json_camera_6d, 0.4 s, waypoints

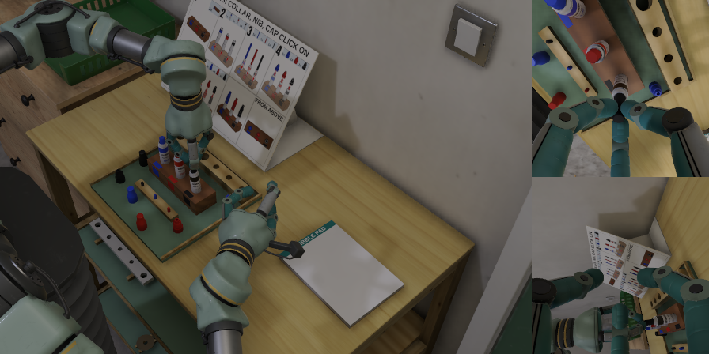R -5 35 1157, 27 -58 77, -53 58 62, 39, tips 0 -28 146, 24 14 147, -24 14 147. L -150 -39 1314, -1 69 72, 75 -47 46, 7, tips 0 9 146, 10 -6 146, -12 -7 146. Base. Camera 1065, 1 -69 -72
{"right": {"position": [-0.005, 0.035, 1.157], "rotation": [0.807, 0.573, 0.145, -0.526, 0.584, 0.618], "gripper": 0.039, "thumb": [0.000, -0.028, 0.146], "index": [0.024, 0.014, 0.147], "middle": [-0.024, 0.014, 0.147]}, "left": {"position": [-0.150, -0.039, 1.314], "rotation": [-0.660, -0.548, 0.515, 0.752, -0.471, 0.461], "gripper": 0.007, "thumb": [0.000, 0.009, 0.146], "index": [0.010, -0.006, 0.146], "middle": [-0.012, -0.007, 0.146]}, "base": [0.000, 0.000, 0.000]}

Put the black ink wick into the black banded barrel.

{"right": {"position": [-0.005, 0.035, 1.157], "rotation": [0.805, 0.575, 0.145, -0.527, 0.580, 0.621], "gripper": 0.039, "thumb": [0.000, -0.028, 0.146], "index": [0.024, 0.014, 0.147], "middle": [-0.024, 0.014, 0.147]}, "left": {"position": [-0.150, -0.023, 1.331], "rotation": [-0.661, -0.544, 0.517, 0.751, -0.473, 0.462], "gripper": 0.000, "thumb": [0.000, 0.001, 0.142], "index": [-0.001, -0.001, 0.140], "middle": [-0.002, 0.000, 0.141]}, "base": [0.001, -0.001, 0.001]}
